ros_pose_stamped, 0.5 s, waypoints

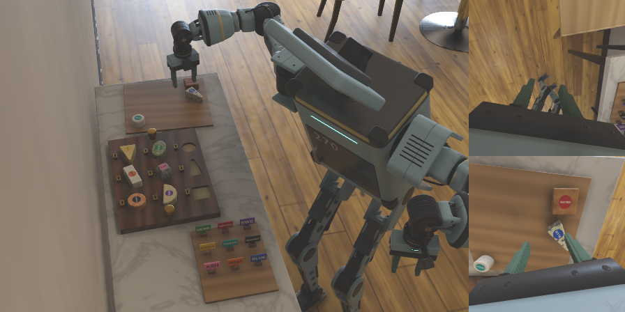R 126 -711 91, 0 0 -100, -96 28 0, 68. L 328 392 182, 0 0 -100, 59 -80 0, 48. Base. Camera 1306 750 1441, -52 -52 -68, -72 70 1
right_pose: {position: {x: 0.1261, y: -0.7106, z: 0.0906}, orientation: {x: -0.600, y: 0.800, z: 0.001, w: 0.000}}
right_gripper: {position: 0.0678}
left_pose: {position: {x: 0.3282, y: 0.3916, z: 0.1821}, orientation: {x: -0.950, y: -0.312, z: 0.000, w: 0.001}}
left_gripper: {position: 0.0479}
base: {forward: 0.0000, left: 0.0000, turn_left: 0.000}

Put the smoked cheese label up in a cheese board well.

right_pose: {position: {x: 0.0577, y: -0.7555, z: 0.0844}, orientation: {x: -0.500, y: 0.866, z: -0.001, w: -0.001}}
left_pose: {position: {x: 0.3282, y: 0.3916, z: 0.1818}, orientation: {x: -0.950, y: -0.312, z: 0.000, w: 0.001}}
base: {forward: -0.0001, left: -0.0001, turn_left: 0.000}
